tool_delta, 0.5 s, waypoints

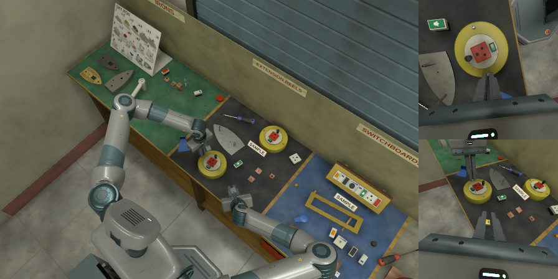R 17 1523 566, -12 71 70, 99 1 17, 12. L -130 1602 792, 0 100 -1, -78 -1 -63, 7. Camera 1657, -5 88 48, 100 6 0

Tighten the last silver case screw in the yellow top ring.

R500500500500500500500 L504493500500500648493
